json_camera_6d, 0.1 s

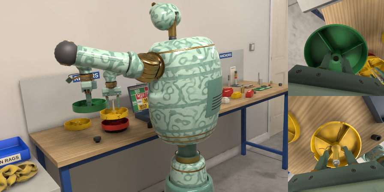R -183 65 1624, 8 97 21, 99 -10 7, 48. L -270 42 1345, 8 97 21, -10 -20 97, 31. Base. Camera 532, -8 -97 -21
{"right": {"position": [-0.183, 0.065, 1.624], "rotation": [-0.090, -0.203, 0.975, 0.993, -0.097, 0.072], "gripper": 0.048}, "left": {"position": [-0.270, 0.042, 1.345], "rotation": [-0.992, 0.096, -0.083, -0.101, -0.202, 0.974], "gripper": 0.031}, "base": [0.000, 0.000, 0.000]}

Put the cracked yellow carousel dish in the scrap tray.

{"right": {"position": [-0.183, 0.068, 1.624], "rotation": [-0.090, -0.204, 0.975, 0.993, -0.097, 0.072], "gripper": 0.048}, "left": {"position": [-0.270, 0.042, 1.345], "rotation": [-0.992, 0.095, -0.084, -0.102, -0.203, 0.974], "gripper": 0.000}, "base": [0.000, 0.000, 0.000]}
